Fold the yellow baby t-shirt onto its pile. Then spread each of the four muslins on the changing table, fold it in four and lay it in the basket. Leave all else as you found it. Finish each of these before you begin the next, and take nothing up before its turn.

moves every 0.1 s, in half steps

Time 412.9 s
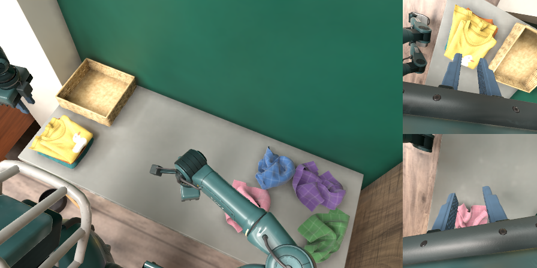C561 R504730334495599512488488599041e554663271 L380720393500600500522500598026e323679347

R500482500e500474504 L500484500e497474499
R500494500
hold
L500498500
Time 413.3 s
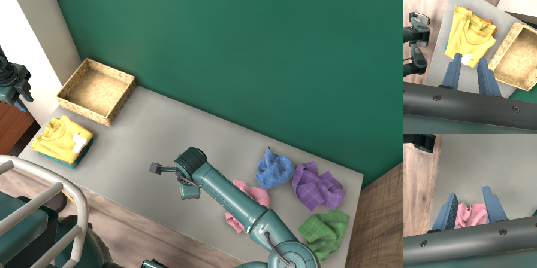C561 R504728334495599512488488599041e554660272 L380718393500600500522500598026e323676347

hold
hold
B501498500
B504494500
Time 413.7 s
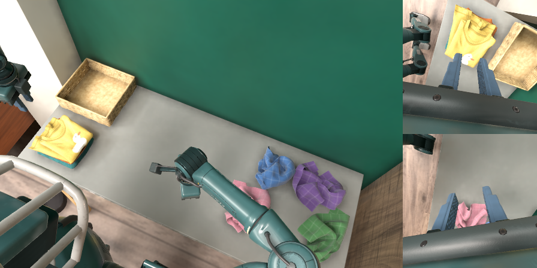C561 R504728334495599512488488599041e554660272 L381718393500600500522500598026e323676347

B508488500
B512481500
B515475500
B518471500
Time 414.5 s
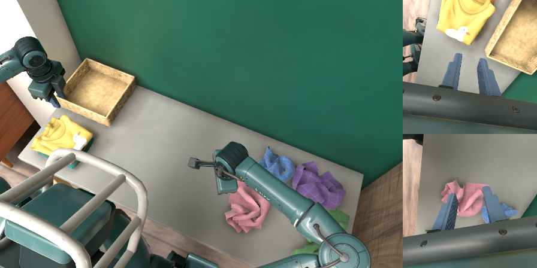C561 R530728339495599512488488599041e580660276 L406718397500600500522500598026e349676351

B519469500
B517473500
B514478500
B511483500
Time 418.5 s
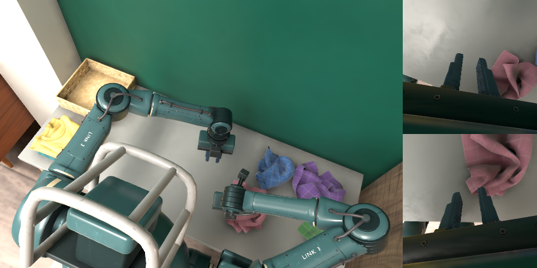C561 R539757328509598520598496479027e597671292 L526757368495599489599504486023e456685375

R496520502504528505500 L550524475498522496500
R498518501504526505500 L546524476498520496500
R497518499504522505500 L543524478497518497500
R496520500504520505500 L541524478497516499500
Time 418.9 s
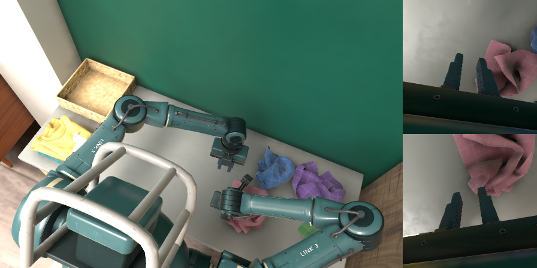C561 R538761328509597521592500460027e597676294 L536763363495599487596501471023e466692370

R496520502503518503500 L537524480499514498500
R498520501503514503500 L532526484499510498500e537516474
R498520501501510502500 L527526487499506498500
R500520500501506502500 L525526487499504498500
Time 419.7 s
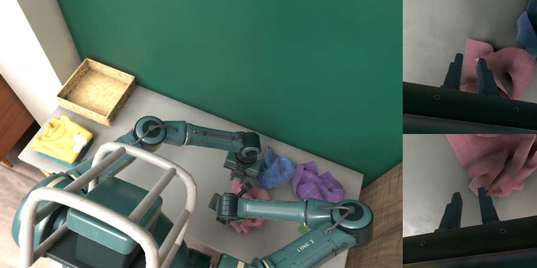C561 R537771329509597522586504450027e597685297 L547774357495599487593500462023e478701360

R501512502e503522497 L505520496
Re500506500
hold
hold
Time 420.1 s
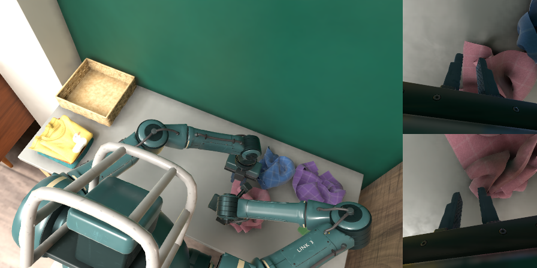C561 R538772329509597522586504450027e598687297 L548777357495599487593500462023e479702359

R500510500 L499508503
R501520502 L498514505
R503524503 L498516505
R503524503 L499516507
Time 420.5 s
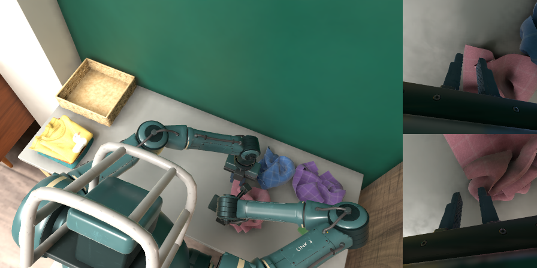C561 R538776329509597522586504450027e597689298 L547779357495599487593500462023e478704359

R502522504 L500516504
R502522504e500524500 L498516505
R502522504e502530495 L498516505e497508499
R502522504e502528495 L499514507e505504496
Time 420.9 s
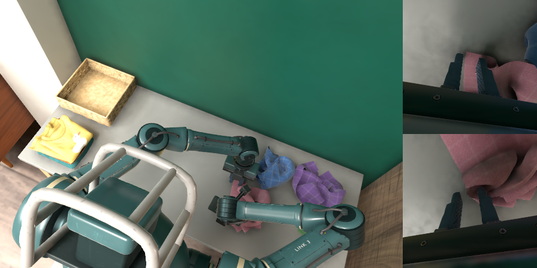C561 R538781330509597522586503450027e598694298 L547783359495599487593500462023e479706358

R501514502e503514497 L499508503
Re503506497 L500504500
hold
hold
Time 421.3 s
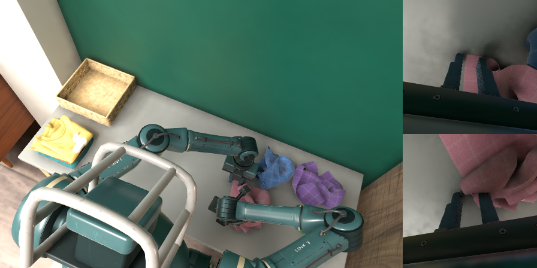C561 R538782331509597522586503450027e598696297 L547784359495599487593500462023e479706357

hold
L500502500
L500506500
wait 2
R502502499500500500489 L502504499500500500490
R504502498500500500482 L504504498500500500485
L506504498
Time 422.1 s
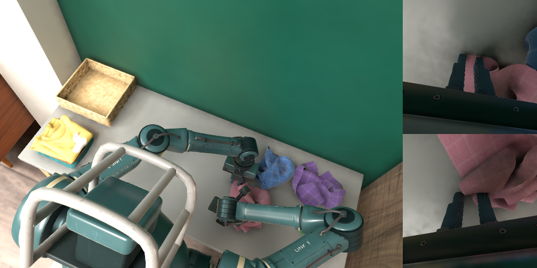C561 R539782330510597522586503450018e598696297 L547784359495599487593499462011e479706357

R502502499500500500482 L505504496501500502495
R502502499 L503504497
R504502498 L502504499
hold
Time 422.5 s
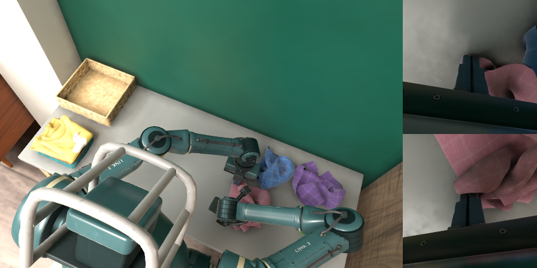C561 R539782330510597523586503450002e598696297 L548784359495599487593500462001e480706356

hold
hold
hold
L501504497
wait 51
R494490502496496502500 L494490500500498500500
R486478504494492500500 L487476501502496499500
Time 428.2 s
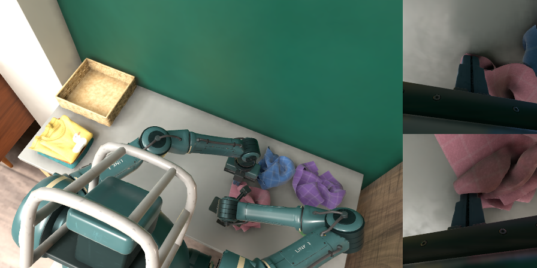C561 R539781330509597522587503451002e598696297 L548783358495599488593500463001e480706357

R481470506494488500500 L484468504504494498495
R480468504493486499500 L484468503504492498500
R483468505493486499500 L482466503503490501500
R487470505494484500500 L480466504503490501500
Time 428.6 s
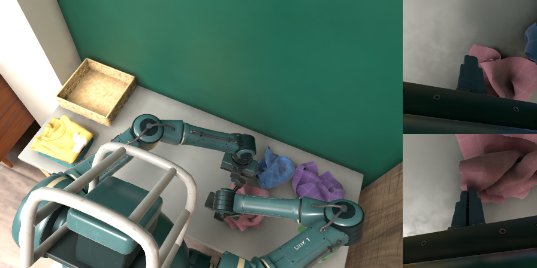C561 R535775331508598517591500459002e596691300 L544776359496599490595501468000e475700363

R489468505494482500500 L480466504503490501500
R493468503493482499500e492468508 L478466505504488498500
R496468502493480499500e494468502 L476468506502486499500
R497466503496478500500e497468497 L474466506503486501500e475466517
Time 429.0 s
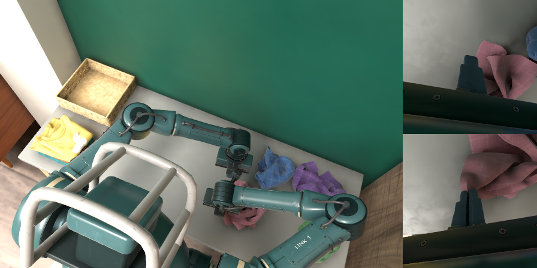C561 R533767332506599514596498473002e595684301 L539769360497600492597501477000e469694368

R498466501496476500500e498472494 L473464507503484501500e474462515
R499466503495474498500e500476494 L468464507504480500500
R500466504493472499500e502478490 L464464508503478501500
R502464504493470499500e501476491 L464462508503478501500
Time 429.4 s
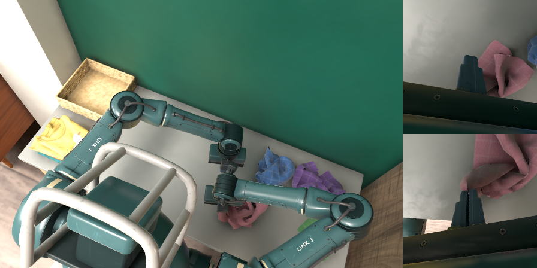C561 R532760333504599511600497492002e595679300 L533761362498600495600501491000e462686372

R502464504495468498500e501476491 L464464508503476501500
R502466504495466498500e499478492 L463464509504474500500
R502464504495464498500 L459462511503474501500
R500464506496464500500 L461462510502474499500
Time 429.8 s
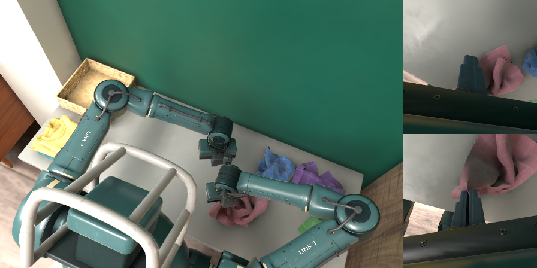C561 R533752333503600507598495518002e595674298 L524752364499600497599501510000e453679375

R500464506496464500500 L461462510502472499500
R502464506495464498500 L462464512503472501500
R502464506497462499500 L462464512503472501500
R502466506497462499500 L462464512502474499500
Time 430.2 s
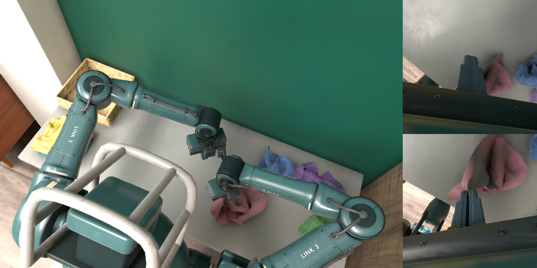C561 R533744334502600505589496545002e595671295 L516744366500600499595500531000e444673377

R500466506496464500500 L463464511502474499500
R501464508496464500500 L466464512501474502500e464468498
R501466508497464499500 L468464511501476502500
R503468507497466499500 L472466510500478500500
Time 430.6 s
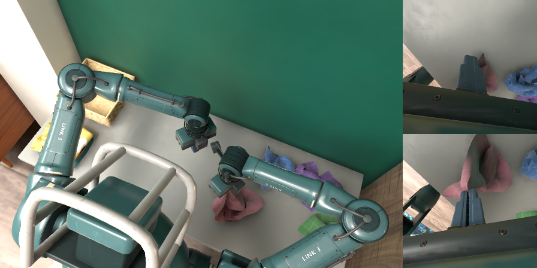C561 R533736336501600504574497567002e595668294 L508736368500600500587500549000e436666377

R501468508497466499500e497486497 L472468512500478500500
R500466511498466501500e495484498 L474468511500480500500
R500468511498468501500 L476466510500480500500
R501470513497468499500 L476468510500480500500
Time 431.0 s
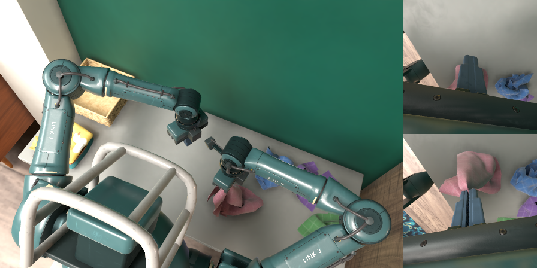C561 R534729338501600502555498584002e594666294 L503729371501600500578499562000e429663376

R501470517499466498500 L476468510498482501500
R501468517500466500500 L476468510498482501500
R501468519498468501500 L477468512500480500500
R500470520498468501500 L478470509501482502500
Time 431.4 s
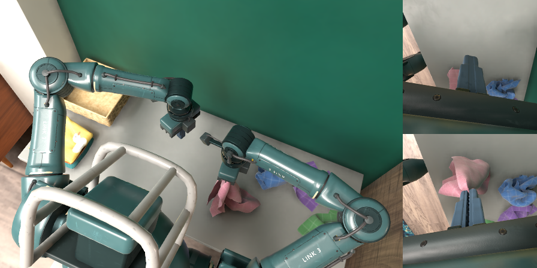C561 R534722341501600501532498595002e593665295 L497722373501600500569500573000e423660375

R500470522497466499500 L478470509500482500500
R501470523500466500500 L478470509500482500500
R502470525500468500500 L480470509500482500500e480482489
R502470525500468500500 L480470509500482500500
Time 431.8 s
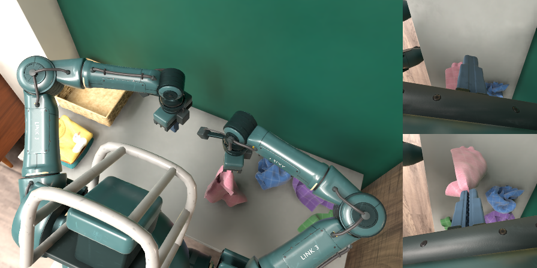C561 R534715346500600501507499600002e591664298 L493715375500600500558500581000e418657373

R500470526498466501500 L480470509500484500500
R501472528498466501500 L482470508500484500500
R502472530500468500500e485490515 L482472508500484500500
R501472528500468500500 L482472508501484502500
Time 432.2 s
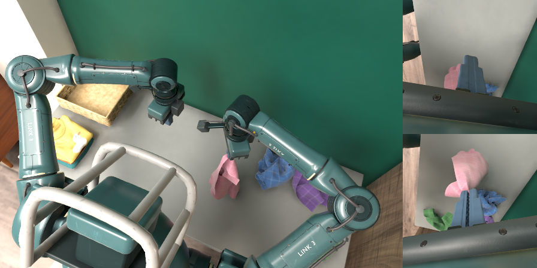C561 R534709352500600500482500598002e588663301 L488709377501600500547500588000e414654371

R499472529499466498500 L483472507500484500500
R501476528500470500500 L485474506500486500500
R501484519500482500500 L491484504500492500500
hold
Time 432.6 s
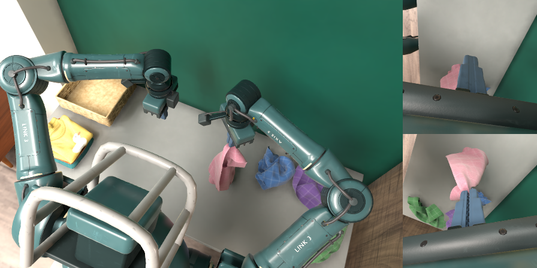C561 R534704358500600500462500593002e585662305 L485704378501600500539500592000e411653370

R500500500502498499500
hold
hold
hold
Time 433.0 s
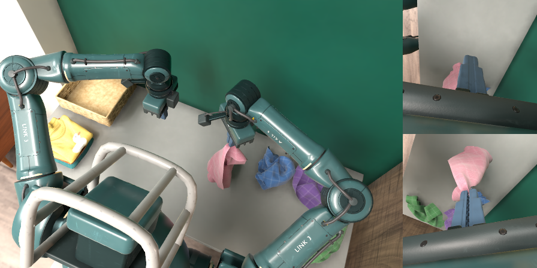C561 R534704358500600500462500592002e585662305 L485704378500600500539500592000e411653370

hold
hold
hold
hold
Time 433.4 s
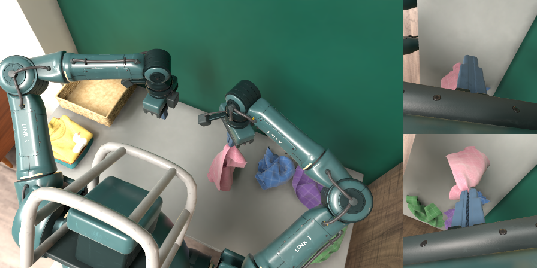C561 R534704358500600500462500592002e585662305 L485704378500600500539500592000e411653370

hold
hold
hold
hold
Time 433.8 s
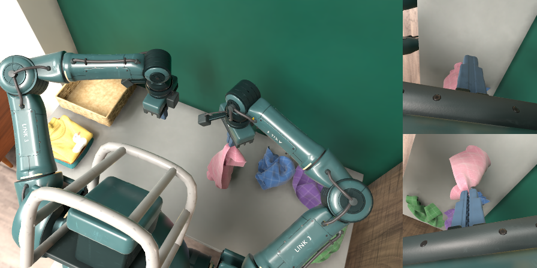C561 R534704358500600500462500592002e585662305 L485704378500600500539500592000e411653370

hold
hold
hold
hold
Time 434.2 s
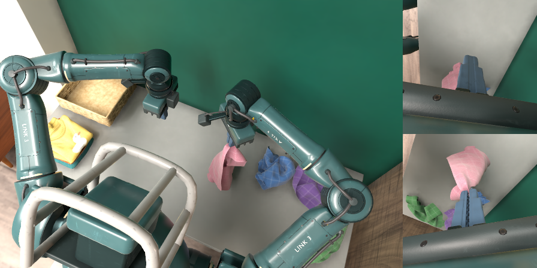C561 R534704358500600500462500592002e585662305 L485704378500600500539500592000e411653370

hold
hold
hold
hold
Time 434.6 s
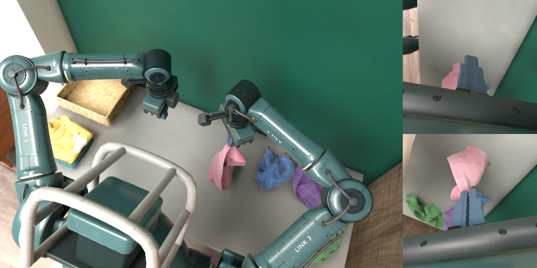C561 R534704358500600500462500592002e585662305 L485704378500600500539500592000e411653370

hold
hold
hold
hold
B500502500
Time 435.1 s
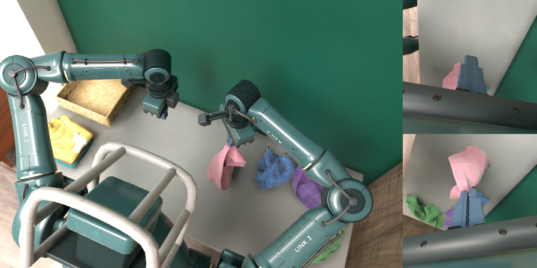C561 R534704358500600500462500592002e585662305 L485704378500600500539500592000e411653370

B500506500
B500512500
B500518500
B500523500
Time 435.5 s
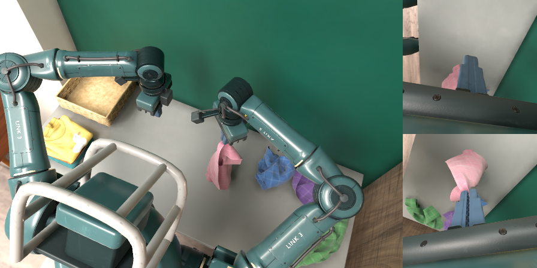C561 R529704360500600500462500592002e581662306 L480704380500600500539500592000e407653372

B500527500
B499531499
B499533499
B499535500
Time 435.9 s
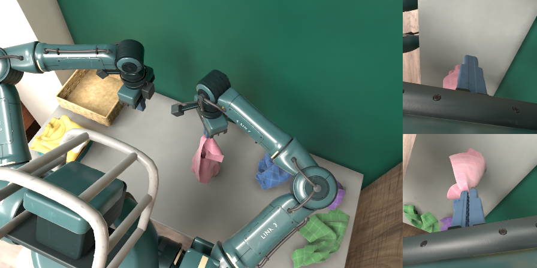C561 R516704365500600500462500592002e569662311 L467704385500600500539500592000e395653377

B500535500
B500535500
B499534499
B499532499
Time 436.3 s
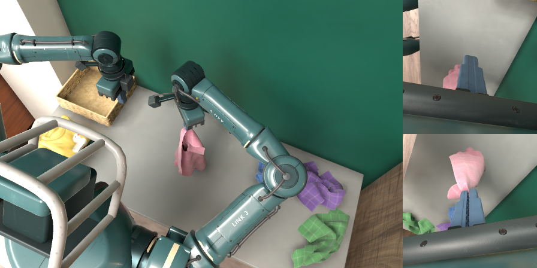C561 R502704370500600500462500592002e555662317 L453704391500600500539500592000e381653382

B500528500
B500523500
B499518500
B499513500
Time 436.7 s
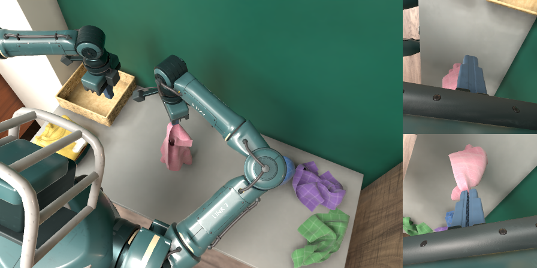C561 R493704374500600500462500592002e545662320 L445704394500600500539500592000e371653386

B500508500
hold
hold
hold
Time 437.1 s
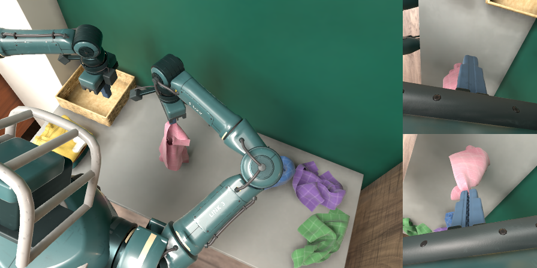C561 R492704374500600500462500593002e543662321 L444704395500600500539500592000e369653387

hold
hold
hold
hold
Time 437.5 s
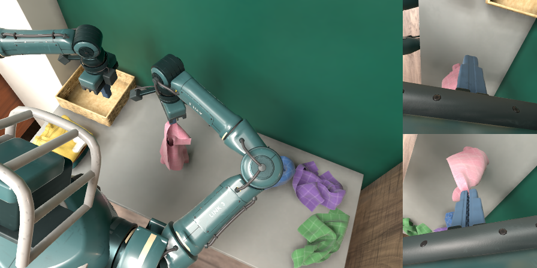C561 R492704374500600500462500593002e543662321 L444704395500600500539500592000e369653387

hold
hold
hold
hold
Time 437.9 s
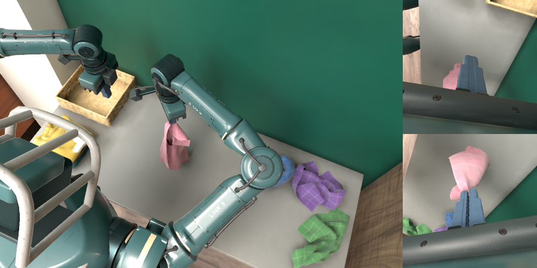C561 R492704374500600500462500593002e543662321 L443704395500600500539500592000e369653387

hold
hold
hold
hold
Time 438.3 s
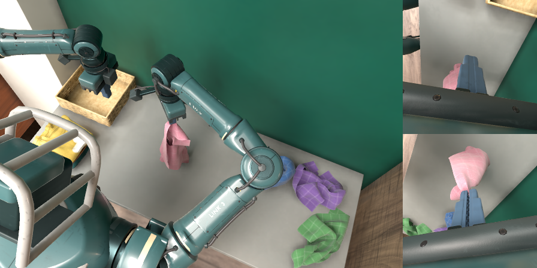C561 R492704374500600500462500593002e543662321 L443704395500600500539500592000e369653387

hold
hold
hold
hold
hold
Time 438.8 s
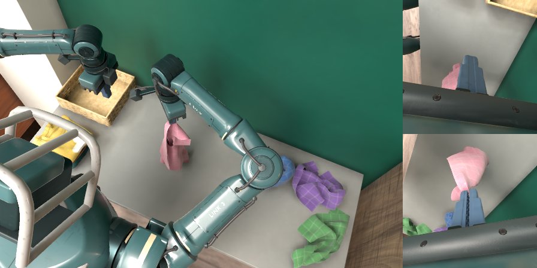C561 R492704374500600500462500593002e543662321 L443704395500600500539500592000e369653387

R507494506500512500500 L508514508501494493510
R514488512500526500500 L515530515505486487509
R516488513500530500500 L518536516506484482500
R515488511500530500500 L520532516506484482503
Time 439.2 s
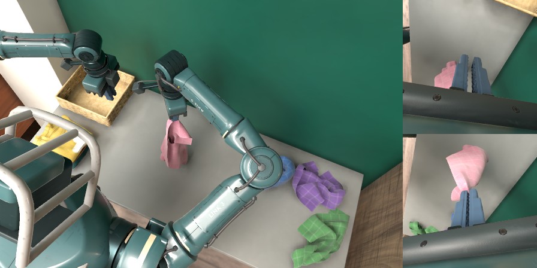C561 R494702376500600500476500597002e543661321 L446709397508600503531494595008e367655388

R515488511500530500500 L520532516506484482500
R516488513500532500500 L521532515505486481504
R516490513500532500500 L521532513505486481500
R514490512500532500500 L520530511505486481503e486512502
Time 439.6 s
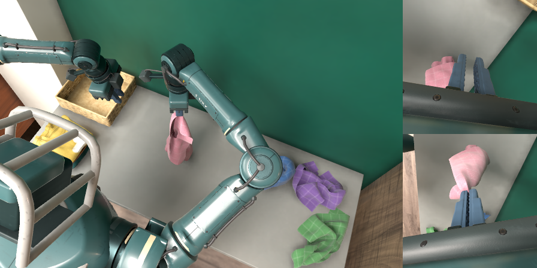C561 R498699379500600500500500600002e543660321 L451716400521597509519487597014e365659390

R514490512502530499500 L521528508504486479500e486512502
R515488511502532499500 L520528507504486479503e486516504
R515490509500532500500 L520526507502486480500e489516505
R515492509500532500500 L519526505501486478500
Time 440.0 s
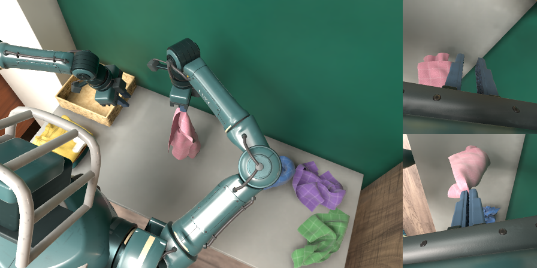C561 R501697381500600500524500597002e542658320 L455722402534593515506482598020e362662390

R513492510500532500500 L520524502503488477500
R513492510500532500500 L520524500503488477505
R515494509500532500500 L521522498503488477500
R515496509500532500500e495488498 L520522496501490476500
